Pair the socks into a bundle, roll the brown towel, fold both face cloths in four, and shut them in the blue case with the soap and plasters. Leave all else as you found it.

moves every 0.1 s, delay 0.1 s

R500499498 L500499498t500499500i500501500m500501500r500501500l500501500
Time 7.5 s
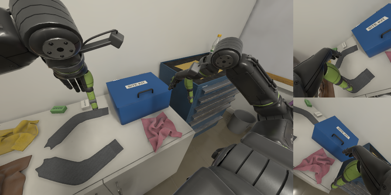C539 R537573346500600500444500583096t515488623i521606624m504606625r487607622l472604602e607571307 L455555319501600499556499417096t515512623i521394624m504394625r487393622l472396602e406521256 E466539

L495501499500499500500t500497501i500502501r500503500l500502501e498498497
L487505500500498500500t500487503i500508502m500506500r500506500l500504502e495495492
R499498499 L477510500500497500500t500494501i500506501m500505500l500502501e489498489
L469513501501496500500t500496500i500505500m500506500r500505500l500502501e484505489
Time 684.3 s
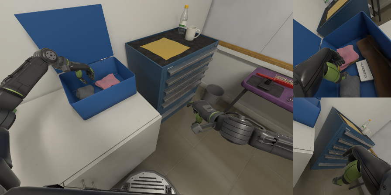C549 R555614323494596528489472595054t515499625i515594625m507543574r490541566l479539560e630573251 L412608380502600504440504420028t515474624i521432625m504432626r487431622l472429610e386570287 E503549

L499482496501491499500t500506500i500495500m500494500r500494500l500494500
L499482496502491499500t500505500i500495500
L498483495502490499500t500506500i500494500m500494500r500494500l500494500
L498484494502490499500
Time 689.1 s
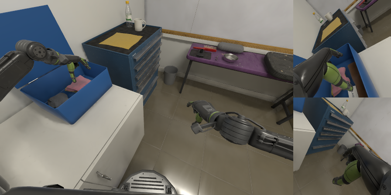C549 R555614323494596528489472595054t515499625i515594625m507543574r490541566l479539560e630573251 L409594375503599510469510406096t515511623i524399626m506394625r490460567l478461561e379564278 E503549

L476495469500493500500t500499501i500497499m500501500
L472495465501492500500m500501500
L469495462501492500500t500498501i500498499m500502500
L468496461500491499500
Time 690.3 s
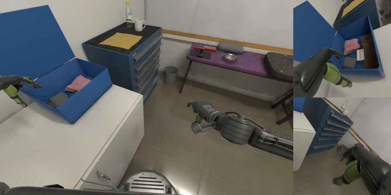C549 R555614323494596528489472595054t515499625i515594625m507543574r490541566l479539560e630574251 L368592331499599512505512401088t515503625i524399626m506401625r490460565l479461559e368542228 E503549

L462503468500491500500t500497500i500501500m500503500l501500500
L461504469501491501500t500492501i500503501m500506500r500500498l500500498
L460505470501491501500t500499500i500501500m500502500r499500500l501500500
L460506470500492500500t500496500i500505500m500502500r500500499l500500499
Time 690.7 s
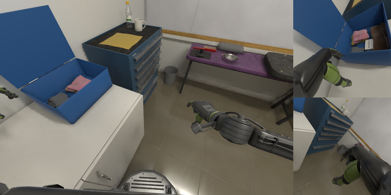C549 R555614323494596528489472595054t515499625i515594625m507543574r490541566l479539560e630574251 L351593317498599514519514403079t515498626i523402626m506406625r490460565l479461558e372536216 E503549

L460508471500492500500t500503499i500498499r500500501l500500501
L460509472501491501500t500496500i500500501m500503500r500500499l500500499
L460509472501491501500t500503499i500499499m501500500r500500501l500500501
L460509473501491501500t500501500i500501500m500501500
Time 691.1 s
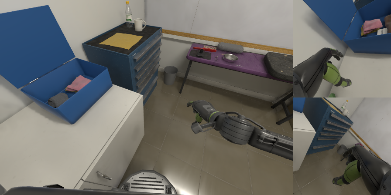C549 R555614323494596528489472595054t515499625i515594625m507543574r490541566l479539560e630574251 L333597305496599514531515406077t515497625i523403626m506408625r490460565l479461559e374537210 E503549

L461510474501491500500t500496500i500503500m500503500r500499500l500500499
L463512475500492500500t500501500i500499500m500501500r500500501l500500501
L464514476500492501500t500495500i500502500m500502500r500500499l501500500
L464517477501491502500t500501499i500502499m500499500r500500501l500500501
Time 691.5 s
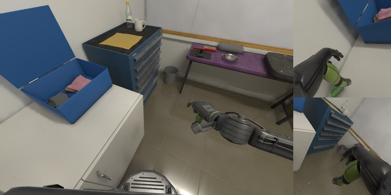C549 R555614323494596528489472595054t515499625i515594625m507543574r490541566l479539560e630574252 L316603293494599515543516411075t515497625i523404626m506409625r490460566l479461559e374542207 E503549

L464521477501491501500t500499499i500503499m500501500
L464524477501491501500t500501500i500504500
L465527479501492501500t500499500i500502500
L468527481501492501500i500503500m500501500
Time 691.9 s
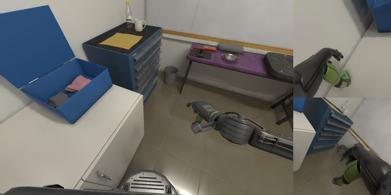C549 R555614323494596528489472595054t515499625i515594625m507543574r490541566l479539560e630573252 L300613283491598516554518418072t515496624i523409625m506410625r490460566l478461560e373550209 E503549

L472524484500493502500i500501500m500501500
L477519487500494502500t500496500i500502500m500502500r500500499
L484514491500496501500t500499500m500501500r499500500
L491508495500497501500r499500500
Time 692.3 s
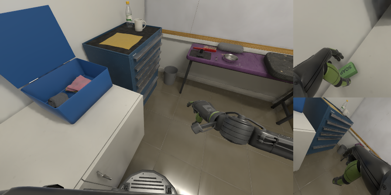C549 R555614323494596528489472595054t515499625i515594625m507543574r490541566l479539560e630573251 L288623276488598516562520424067t515493624i523411625m506411625r490460566l478461560e371559215 E503549

Lt500502500r500500501
Lr501500500
Lt500501500
hold
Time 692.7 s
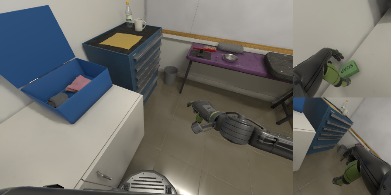C549 R555614323494596528489472595054t515499625i515594625m507543574r490541566l479539560e630573251 L287625275487598515563520425068t515495624i523412625m506412625r490460566l478461560e370561217 E503549

L501499500
hold
L501499501
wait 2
L501499501
L499499502499500499500
L497500504t500498500i500501500m500501500
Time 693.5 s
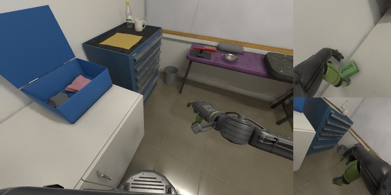C549 R555614323494596528489472595054t515499625i515594625m507543574r490541566l479539560e630573251 L286625275487598515563520425068t515495624i523412625m506412625r491460566l478461560e370561217 E503549

L495500507498501498500t500499500
L493499508497501498500t500498500
L493499508497500498500t500499500m500501500
L493499506497500498500
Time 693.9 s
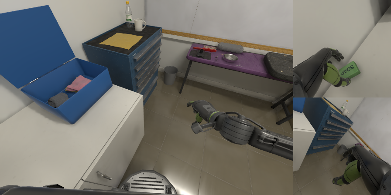C549 R555614323494596528489472595054t515499625i515594625m507543574r490541566l479539560e630573251 L284626278491599512563515424066t515493624i523412625m506412625r491460566l478461560e369562224 E503549

L494498505
L496496504499500500500
L499497501499500500500
hold
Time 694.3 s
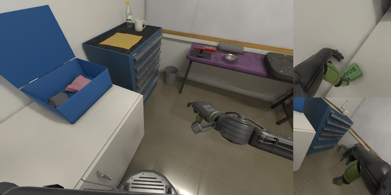C549 R555614323494596528489472595054t515499625i515594625m507543574r490541566l479539560e630573251 L281626279492599510563512423065t515493624i523413625m506413625r491460566l478461560e368563234 E503549

hold
hold
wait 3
L502498501
hold
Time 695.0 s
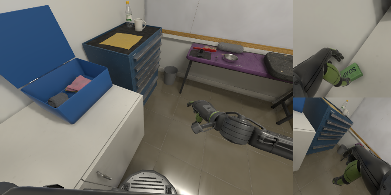C549 R555614323494596528489472595054t515499625i515594625m507543574r490541566l479539560e630573251 L281626279492599509563512423065t515493624i523413625m506413625r491460566l478461560e368563235 E503549

hold
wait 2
R501500500 L502499500
R501501500
L501500500e501506500
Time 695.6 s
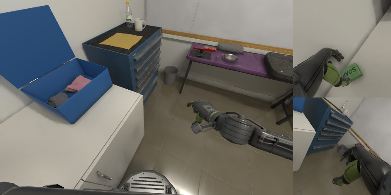C549 R555614323494596528489472595054t515499625i515594625m507543574r490541566l479539560e630573251 L281626280492599509563512423065t515493624i523413625m506413625r491460566l478461560e368563235 E503549

R501502500 L501500500
R501502500 L501501500
R501502500e500503501 L502501499e500502501
R501503501e500504501 L502501500e499503499
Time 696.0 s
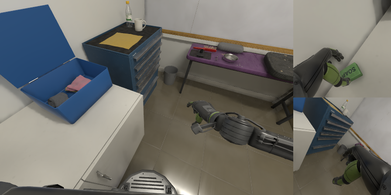C549 R555615323494596528489472595054t515499625i515594625m507543574r490541566l479539560e630574251 L281626280493599509563512423065t515493624i523413625m506413625r491460566l478461560e368564235 E503549

R501503500e500505501 L502502500e499504499
R501503500 L501502500e500504501
R501503500 L501501500e500504500
R501503501 L502502500
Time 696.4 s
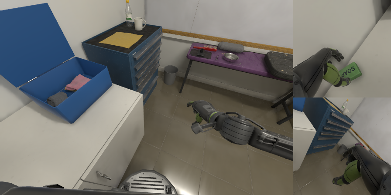C549 R555614323494596528489472595054t515499625i515594625m507543574r490541566l479539560e630573251 L281626280492599510563512423065t515493624i523413625m506413625r491460566l478461560e368564235 E503549

R501504500e500504501 L502503500e500504501
R501504500e500505501 L501503501e500505502
R501504500e500506501 L501503500e500505501
R501504501e500505501 L502503500e499505499
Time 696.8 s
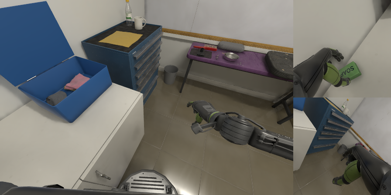C549 R555614323494596528489472595054t515499625i515594625m507543574r490541566l479539560e630573251 L281626280493599510563512423065t515493624i523413625m506413625r491460566l478461560e368563235 E503549

R501505500e500505500 L502503500e500505499
R501505500e500506500 L502504500e499506500
R501505500e500506501 L501504500e501506502
R501505501e500506501 L501504500e500506501
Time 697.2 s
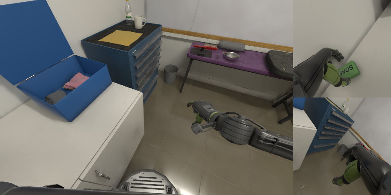C549 R555614323494596528489472595054t515499625i515594625m507543574r490541566l479539560e630573251 L281626280493599509563512423065t515493624i523413625m506413625r491460566l478461560e368563234 E503549

R501505501e500506501 L501503500e500505501
R501505500e500506501 L502503500e500505500
R501505500e500506500 L502503501e500505500
R501505500e500506501 L502504500e500506500
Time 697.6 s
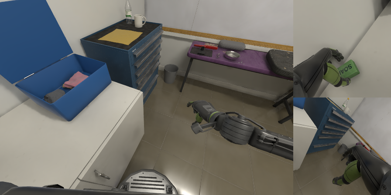C549 R555614323494596528489472595054t515499625i515594625m507543574r490541566l479539560e630573251 L281626280493599509563512423065t515493624i523413625m506413625r491460566l478461560e368563235 E503549

R501505501e500506501 L501504500e500506501
R501505500e500506501 L501504500e500506501
R501505500e500505501 L502503501e499505500
R501505500e500505501 L502503500e500505500
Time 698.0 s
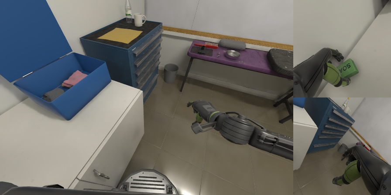C549 R555614323494596528489472595054t515499625i515594625m507543574r490541566l479539560e630573251 L281625280493599510563512423065t515493624i523413625m506413625r491460566l478461560e368563235 E503549

R501504501e500505500 L502503500e499505500
R501504501e500505501 L501503500e500505501
R501504501e500505501 L501503501e500505501
R501504500e500505500 L501503500
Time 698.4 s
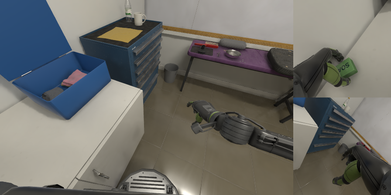C549 R555614323494596528489472595054t515499625i515594625m507543574r490541566l479539560e630573251 L281626280492599510563512423065t515493624i523413625m506413625r491460566l478461560e368563235 E503549

R501504500e500504500 L502502500
R501503500e500504500 L502501500
R501503501 L502501500
R501503500 L501501500
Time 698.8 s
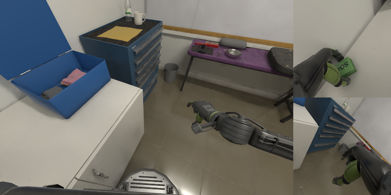C549 R555614323494596528489472595054t515499625i515594625m507543574r490541566l479539560e630573251 L281625280492599509563512423065t515493624i523413625m506413625r491460566l478461560e368563234 E503549

Re500503501 L501502500e500503502
R501502500 Le500503500
R501502501 L502500500
R501501501 L502499501
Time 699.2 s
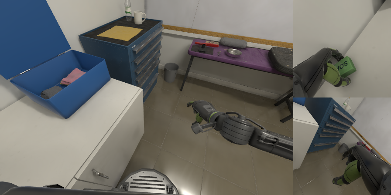C549 R555614323494596528489472595054t515499625i515594625m507543574r490541566l479539560e630573251 L281626280492599510563512423065t515493624i523413625m506413625r491460566l478461560e368564235 E503549

hold
L501499501
hold
hold
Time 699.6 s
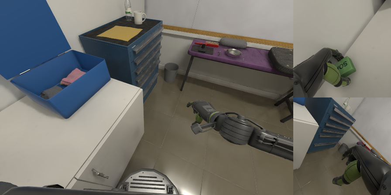C549 R555615323494596528489472595054t515499625i515594625m507543574r490541566l479539560e630574251 L281626280492599510563512423065t515493624i523413625m506413625r491460566l478461560e368564235 E503549

hold
Lt500498500i500501500m500501500
Lt500492500i500504500m500504500r500500499l501500499
Lt500498500i500502500m500501500r499500500l501500500
Li501502500m500501500
Lt500499500m500501500
Lt500492500i500504500m500504500r500500499l500500499
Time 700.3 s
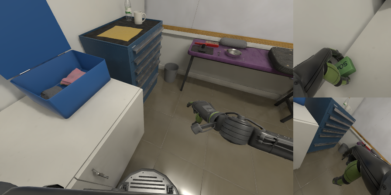C549 R555615323494596528489472595054t515499625i515594625m507543574r490541566l479539560e630574251 L281626280492599509563512423060t515490624i524415625m506415625r490460566l479461560e368564235 E503549

Lt500498500i500501500m500501500r501500500l500501500
Lt500491499i499506500m500505499r500500499l500500499
Lt500487499i499508500m500507499r500500497l501500497
Lt501481497i499511499m500510498
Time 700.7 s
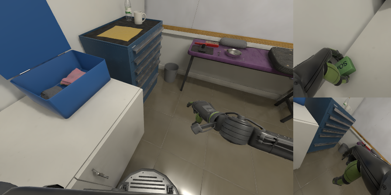C549 R555615323494596528489472595054t515499625i515594625m507543574r490541566l479539560e630574251 L281626280492599509563512423050t515484624i523419625m506419625r490460565l479461559e368564235 E503549

Lr500500497
Lt501480496i500512498m500511498r500500497l501500498
Ll500500498
Lr500500497l500500498
Lr500499497l500500498
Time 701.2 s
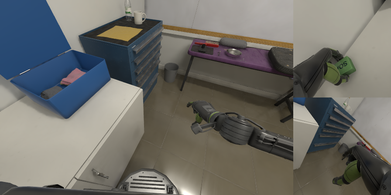C549 R555615323494596528489472595054t515499625i515594625m507543574r490541566l479539560e630574251 L281626280493599509563512423047t515483624i524421625m507421625r490460560l479461555e368564235 E503549

hold
Lr500499498l500499498
hold
hold
Lt502480496r499499499l500499499
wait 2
L502497499m499509498r500498499l500499499
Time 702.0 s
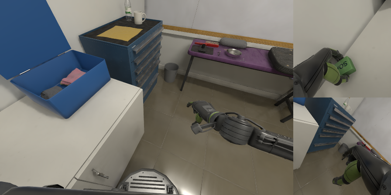C549 R555615323494596528489472595054t515499625i515594625m507543574r490541566l479539560e630574251 L281626280493599509563512423047t515483624i524421625m507421625r490458557l478459551e368564235 E503549

L502494499
L503491499
L504488499
L505487498e500498486
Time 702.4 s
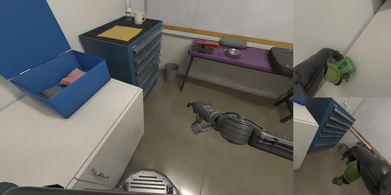C549 R556615323494596528489472595054t515499625i515594625m507543574r490541566l479539560e630574251 L282624279492599510563512423047t516483624i524421625m506421625r490457556l478458551e368563233 E503549

L506487499500501500500e502498486
L506487498
L507487498
L507488499
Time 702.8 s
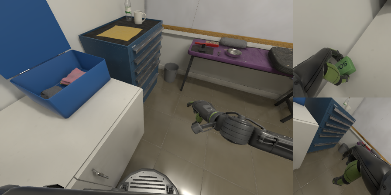C549 R555614323494596528489472595054t515499625i515594625m507543574r490541566l479539560e630573251 L283619278493599509562512423047t516483624i524421625m506421625r490457556l478458550e368561227 E503549

L507490500
L506492500
L505494500500500501500
L503496500
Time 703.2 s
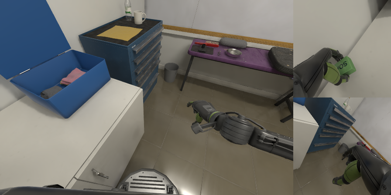C549 R556614323494596528489472595054t515499625i515594625m507543574r490541566l479539560e630573251 L286615278492599510562512423047t516483624i524421625m506421625r490457556l478458550e369559222 E503549

hold
hold
hold
hold
L507493503
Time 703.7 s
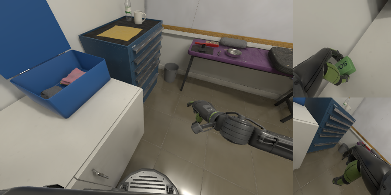C549 R555614323494596528489472595054t515499625i515594625m507543574r490541566l479539560e630573251 L286614278492599510562513423047t516483624i524421625m506421625r490457556l478458550e369558220 E503549

L513487506
L520480509500501500500
L525476512
L528473515500502500500
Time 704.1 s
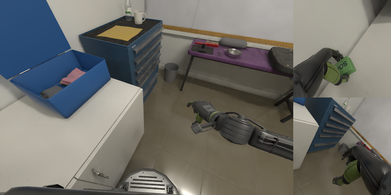C549 R556614323494596528489472595054t515499625i515594625m507543574r490541566l479539560e630573251 L292609281492599510561513422047t516483624i524421625m506421625r490457556l478458550e371555215 E503549

L530472517
L531473518
L531475518500501500500
L530477519500502500500
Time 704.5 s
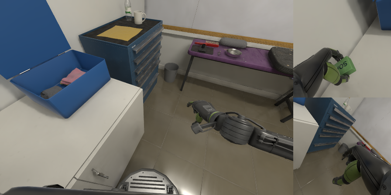C549 R555614323494596528489472595054t515499625i515594625m507543574r490541566l479539560e630573251 L305597288492599510560513421047t516483624i524421625m506421625r490457556l478458550e373548209 E503549

L530478521
L530480522
L530482522
L531484522
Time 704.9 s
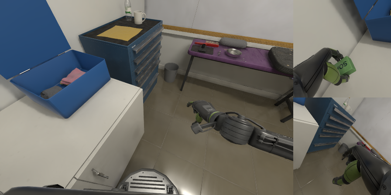C549 R555614323494596528489472595054t515499625i515594625m507543574r490541566l479539560e630574252 L317589297492599510559513420047t516483624i524421625m506421625r490457556l478458550e374543208 E503549

L532485524
L533486525
L534486525
L535486526
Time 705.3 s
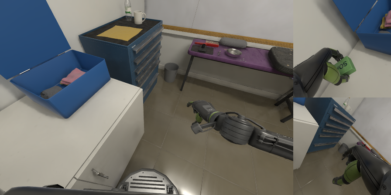C549 R555614323494596528489472595054t515499625i515594625m507543574r490541566l479539560e630574251 L331583307492599510559513420047t516483624i524421625m506421625r490457556l478458550e373540210 E503549

L535487527
L534488528
L532490529
L530491530
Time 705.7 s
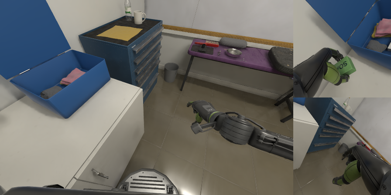C549 R555614323494596528489472595054t515499625i515594625m507543574r490541566l479539560e630574251 L345578318492599510559513420047t516483624i524421625m506421625r490457556l478458550e371540217 E503549

L528492532
L524494534
L520497535500500499500
L518498536500499499500
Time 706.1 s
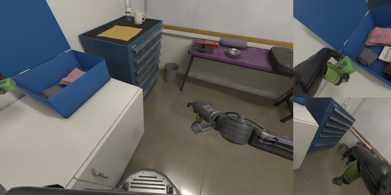C549 R555614323494596528489472595054t515499625i515594625m507543574r490541566l479539560e630574251 L356576332493599510559512420047t516483624i524421625m506421625r490457556l478458550e368544231 E503549

R501500500 L517499537500498500500
L516500538500497500500
L516500540501496500500
L517501540501495500500
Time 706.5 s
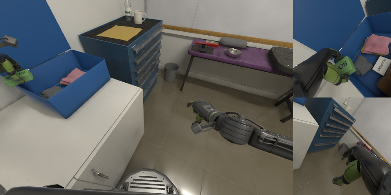C549 R555614323494596528489472595054t515499625i515594625m507543574r490541566l479539560e630574251 L363576349494599509562511422047t516483624i524421625m506421625r490457556l478458550e368553250 E503549

L517502540501494500500
L517502540501493500500
L516503539501493500500
L516504538501492500500
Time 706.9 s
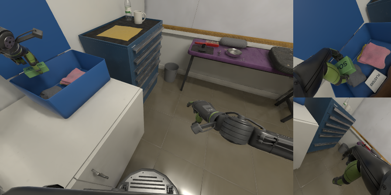C549 R555614323494596528489472595054t515499625i515594625m507543574r490541566l479539560e630574251 L370578367494599509569511428047t516483624i524421625m506421625r490457556l478458550e375560272 E503549

L515505537501492500500
L514505536502492499500e526499534
L513508536502492499500
L511513538502491500500
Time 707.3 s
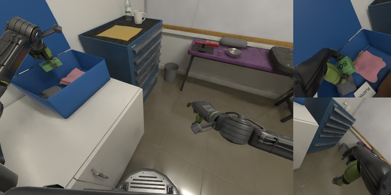C549 R555614323494596528489472595054t515499625i515594625m507543574r490541566l479539560e630573251 L375581383494599510577511437047t516483624i524421625m506421625r490457556l478458550e386561289 E503549

L509519538502490500500
L506525531502491500500t502479496i498510499m500509499
L504528522502492500500
L501529512502494500500
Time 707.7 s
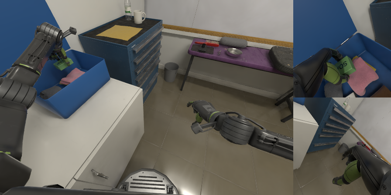C549 R555614323494596528489472595054t515499625i515594625m507543574r490541566l479539560e630573251 L379591398494599510585511448047t516483624i523421625m506421625r490457556l478458550e402560303 E503549

L499528504
L499524500
L499517499
L500508499500499500500
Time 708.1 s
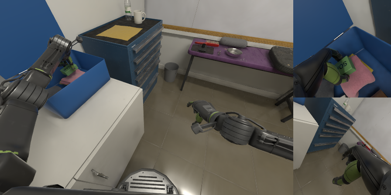C549 R555614323494596528489472595054t515499625i515594625m507543574r490541566l479539560e630573251 L379602400493599512587511452047t516483625i523421625m506421626r490457556l478458550e407564306 E503549

hold
hold
hold
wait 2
L499498498
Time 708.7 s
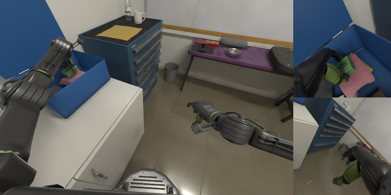C549 R555614323494596528489472595054t515499625i515594625m507543574r490541566l479539560e630573251 L379604400493599511587511452047t516483624i523421625m506421626r490457556l478458550e408565306 E503549

hold
L499498498
hold
Lt500479496m500509498
hold
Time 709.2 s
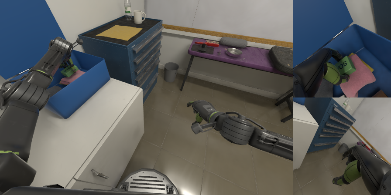C549 R555614323494596528489472595054t515499625i515594625m507543574r490541566l479539560e630573251 L378604400493599511587511452047t516483624i523421625m506421626r490457556l478458550e407565306 E503549

L500499499
L500500499
L501502499
L501503499
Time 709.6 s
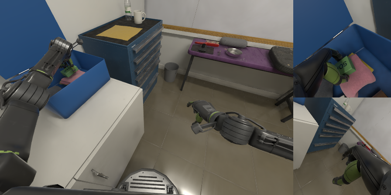C549 R555614323494596528489472595054t515499625i515594625m507543574r490541566l479539560e630573251 L378604400493599511587511452047t515483624i523421625m506421626r490457556l478458550e407565306 E503549

L501504499
L500504498
L500504498
L500504499
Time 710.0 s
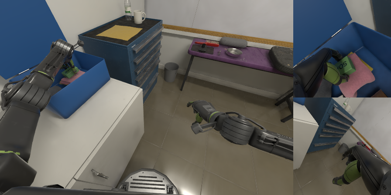C549 R555614323494596528489472595054t515499625i515594625m507543574r490541566l479539560e630573251 L379606400493599511587511452047t515483624i523421625m506421626r490457556l478458550e407566305 E503549

L501504499
L501504499
L500504499
L500504499
